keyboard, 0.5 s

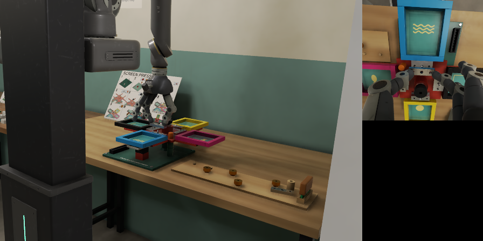R -77 318 1384, 0 100 0, -83 0 56, 44, tips 0 -34 175, 30 95 176, 0 34 178, -30 94 176. Base. Camera 1267, 1 22 97, 100 -5 0

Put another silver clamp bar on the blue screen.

> a1 f1 w1 x15
